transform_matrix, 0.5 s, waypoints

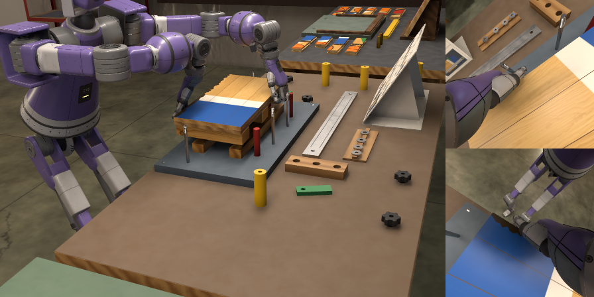R 433 139 111, 48 10 -87, -85 -21 -49, 0, tips 63 96 79, 23 76 102, 4 73 105, -13 73 103. L 504 392 110, -48 -13 -87, -84 -20 50, 0, tips 64 -96 79, 23 -75 102, 5 -72 104, -13 -72 103. Base. Camera 1501 -993 716, -59 69 -42, 77 63 -5
right matrix: 0.230 -0.848 0.478 0.433 -0.973 -0.206 0.103 0.139 0.011 -0.489 -0.872 0.111; gripper: 0.000; thumb: 0.063 0.096 0.079; index: 0.023 0.076 0.102; middle: 0.004 0.073 0.105; ring: -0.013 0.073 0.103
left matrix: 0.237 -0.844 -0.482 0.504 -0.971 -0.199 -0.130 0.392 0.013 0.499 -0.867 0.110; gripper: 0.000; thumb: 0.064 -0.096 0.079; index: 0.023 -0.075 0.102; middle: 0.005 -0.072 0.104; ring: -0.013 -0.072 0.103
base: 0.000 0.000 0.000

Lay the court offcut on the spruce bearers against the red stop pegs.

right matrix: 0.230 -0.853 0.469 0.431 -0.973 -0.204 0.105 0.138 0.006 -0.480 -0.877 0.109; index: 0.023 0.073 0.100; middle: 0.004 0.072 0.103; ring: -0.013 0.070 0.101
left matrix: 0.233 -0.852 -0.470 0.504 -0.973 -0.200 -0.120 0.391 0.008 0.484 -0.875 0.109; thumb: 0.063 -0.097 0.079; index: 0.023 -0.071 0.100; middle: 0.005 -0.071 0.103; ring: -0.013 -0.070 0.100
base: 0.001 0.000 -0.001
